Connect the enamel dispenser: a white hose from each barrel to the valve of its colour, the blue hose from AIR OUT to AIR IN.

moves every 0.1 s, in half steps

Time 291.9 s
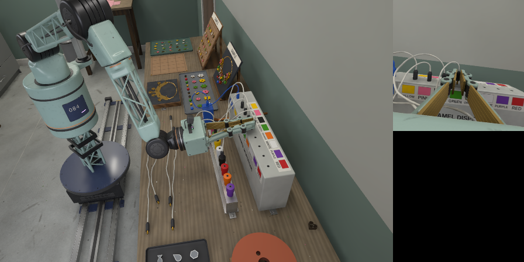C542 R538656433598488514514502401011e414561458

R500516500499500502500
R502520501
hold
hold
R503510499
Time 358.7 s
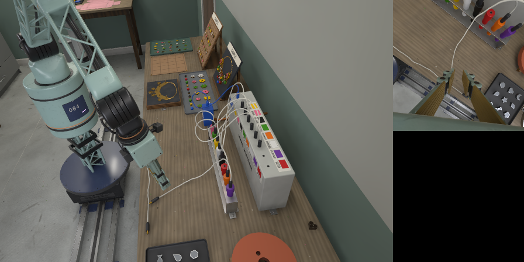C542 R458681392513599505559496419026e385525457

R462558517474490548500
R469566510479494536500
R476562505486496524500
R487552502
R496534500
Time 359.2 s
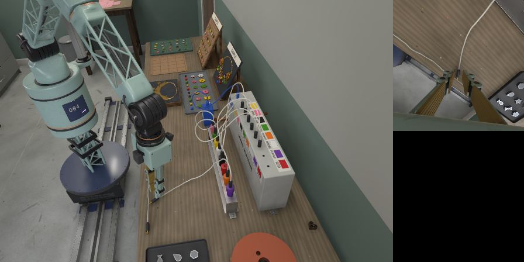C542 R452696393491599493563500422026e397532461

R498516499
R500504500
hold
hold
hold
R500502500
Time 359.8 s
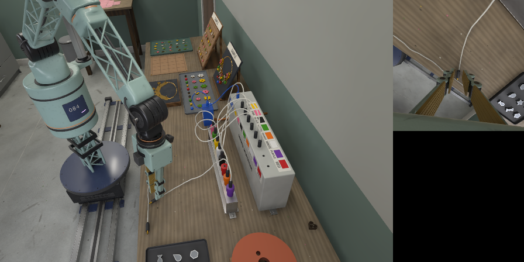C542 R452697393491599492563500422026e398533461

R498516499499502502500
R495528497
R496534495
R497528498
R498518499
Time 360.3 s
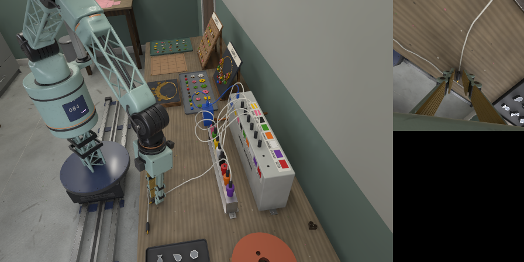C542 R451704393490599492562500422026e399537459

R500510500500500500474
hold
hold
hold
hold
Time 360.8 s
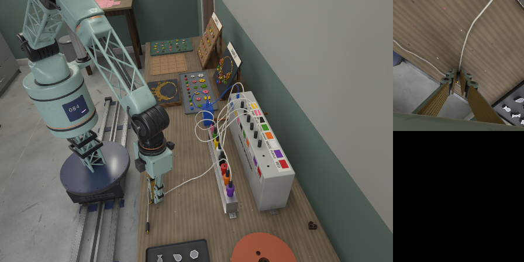C542 R451705393490599492562500422011e400538459

hold
R500496500
R500476500
R500448500501502498500
R504418500503504490500
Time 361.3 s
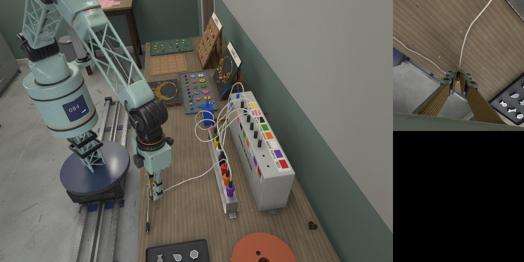C542 R451698393491599492561499421011e398535460

R510404499507504483500
R520398498514508471500
R532402498520510463500
R545408499524512456500
R558416499523512453500
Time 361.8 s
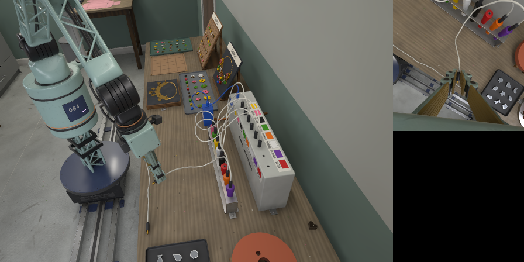C542 R459672393519598503553493416011e384519462

R569424497522512450500
R577430499522512450500
R580436498523514449500
R583440500521514448500
R588446500521512448500
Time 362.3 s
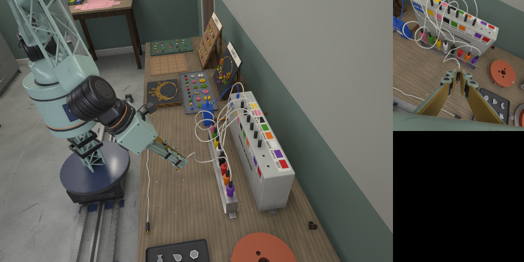C542 R479655393556581515540489409011e375517457

R593452504521512448500
R599464505520514449500
R601472506520514449500
R603480507520514447500
R603488510520514447500
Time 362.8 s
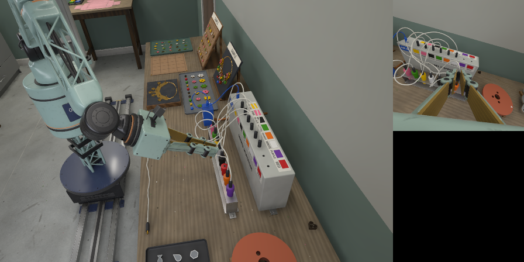C542 R505647394585549519526493404011e379526451

R608494510520516447500
R607498512519516451500
R603506510516514456500
R599512509511510465500
R589522510507508476500
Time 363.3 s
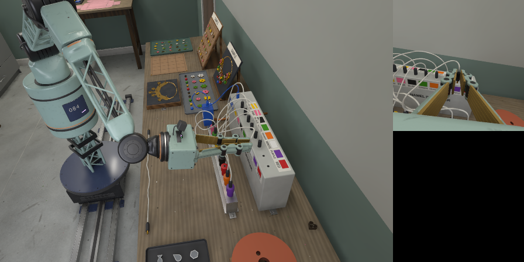C542 R532648397598516515515499401011e394547447

R573524510
R554524506
R538522506501502498500
R521514503
R509508501
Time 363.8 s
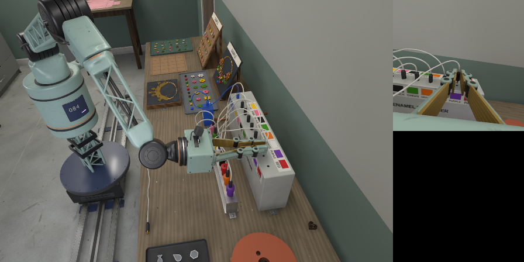C542 R543652399598512514514500401011e403558448

hold
hold
hold
R497506501
R497512501
R498516499
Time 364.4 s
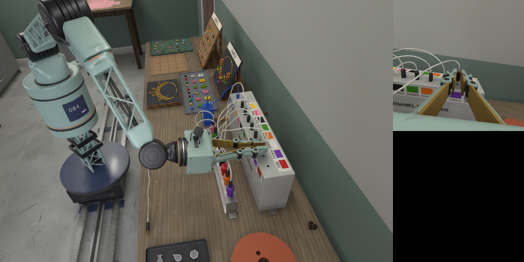C542 R542654399598512513514500401011e403559448

R501518498
R500518500502500501500
R500524500
R502530501499502506500
R502536501499500509500
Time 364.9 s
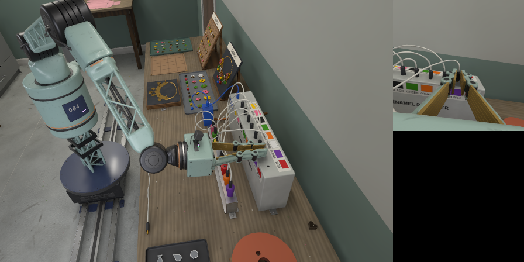C542 R542656399598511513513500401011e404562447

R502540501
R502544501501500510500
hold
hold
R502534501499500509500
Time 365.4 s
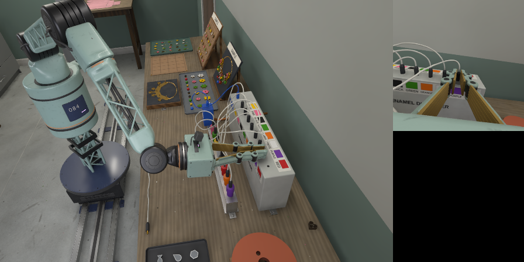C542 R542657399599511513513500401011e404562447

hold
hold
R502522501500500504500
R500512500501500503500
R500504500500500500500
